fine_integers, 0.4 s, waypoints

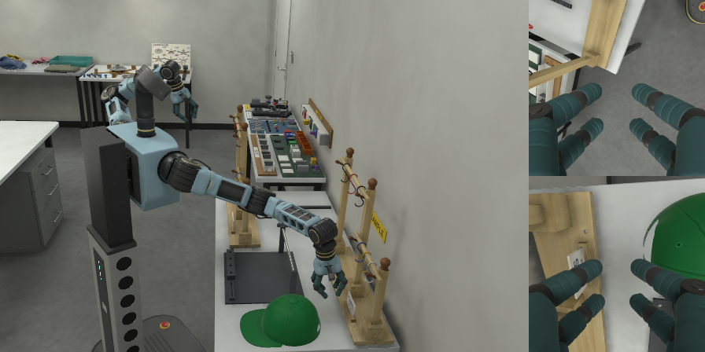R 333 -686 147, 18 -11 -98, -81 55 -21, 24, tips 19 -20 131, 19 20 131, -19 20 131, -19 -20 131. L 373 268 453, 34 -7 -94, -92 21 -34, 25, tips 18 21 131, 19 -21 131, -19 -21 131, -19 20 131. Base. Camera -577 -1435 1060, 58 70 -42, 79 -62 5
33325,-68626,14721,-14164,26708,-2799,2367,1866,-1998,13092,1857,1989,13112,-1857,2007,13119,-1857,-1970,13142,37309,26804,45305,-18086,22604,-4000,2524,1847,2054,13094,1857,-2090,13125,-1857,-2052,13083,-1857,2020,13073,0,0,0

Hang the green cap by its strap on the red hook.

34039,-68642,5489,-14720,27700,-90,2394,1867,-2051,13096,1857,1998,13107,-1857,2017,13114,-1857,-1960,13147,37272,26847,45311,-18088,22600,-3996,2557,1847,2031,13095,1857,-2100,13120,-1857,-2066,13082,-1857,1996,13071,0,0,0
